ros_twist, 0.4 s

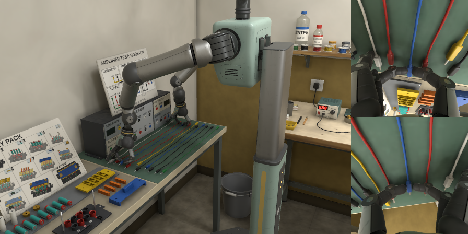R 518 -298 8, 5 -25 -97, 99 -9 7, 12, tips 0 -15 127, 23 103 129, 0 14 130, -23 103 129. L 549 295 15, 9 24 -97, -100 3 -9, 6, tips 0 13 129, 23 -80 144, 0 -11 130, -23 -81 144. Base. Camera -407 1434 815, 46 -81 -36, -88 -48 -3

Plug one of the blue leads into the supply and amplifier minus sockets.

right_twist: {linear: {x: 0.003, y: 0.000, z: -0.001}, angular: {x: 0.00, y: 0.01, z: 0.00}}
right_gripper: {position: 0.006}
right_thumb: {thumb_x: 0.000, thumb_y: 0.002, thumb_z: -0.001}
right_index: {index_x: 0.000, index_y: -0.005, index_z: 0.005}
right_middle: {middle_x: 0.000, middle_y: -0.006, middle_z: -0.003}
right_ring: {ring_x: 0.000, ring_y: -0.003, ring_z: 0.002}
left_twist: {linear: {x: 0.002, y: -0.001, z: -0.001}, angular: {x: 0.00, y: 0.00, z: 0.00}}
left_gripper: {position: 0.000}
left_thumb: {thumb_x: 0.000, thumb_y: 0.000, thumb_z: 0.000}
left_index: {index_x: 0.000, index_y: 0.000, index_z: 0.000}
left_middle: {middle_x: 0.000, middle_y: 0.000, middle_z: 0.000}
left_ring: {ring_x: 0.000, ring_y: 0.000, ring_z: 0.000}
cmd_vel: {linear: {x: 0.000, y: 0.000}, angular: {z: 0.000}}
